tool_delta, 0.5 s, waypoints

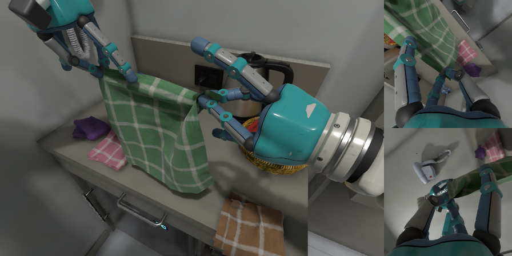R 26 132 205, -76 6 64, -60 28 -75, 0, tips 0 -4 124, 76 0 122, 0 4 127, -75 0 122. L -158 131 291, 17 98 11, -44 17 -88, 0, tips 0 -2 123, 76 0 122, 0 -10 126, -83 0 119. Base. Head 13 41. Camera 533, 0 66 75, 100 0 0

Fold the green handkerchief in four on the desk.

R500500500t500521487i500500500m500466477r500500500 L500500500t500486490i500500500m500527482r498500499 B500500500 E501500
